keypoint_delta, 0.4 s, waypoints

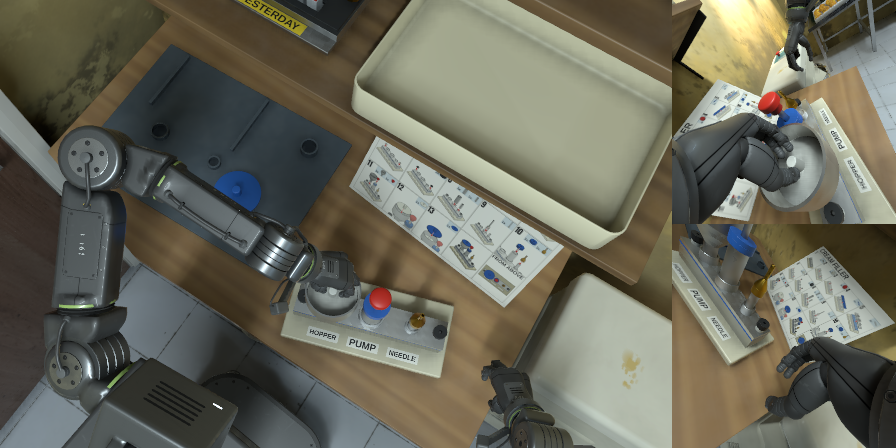R 334 1124 87, 0 100 0, -4 0 100, 33, tips 13 17 104, 20 62 105, 5 62 105, -8 34 55, -18 32 50. L 46 1058 253, -1 100 -2, -100 -1 -1, 20, tips 12 -23 104, 20 -55 105, 4 -56 105, -8 -35 48, -18 -34 43. Base. Camera 1251, 5 94 33, 100 -5 0

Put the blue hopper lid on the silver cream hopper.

R500500500500500495500500504t501500500i500500500m500499499r500500500l500500500 L453470559495499509509499494t500504500i500496500m501496500r500501505l501501506 B500500500
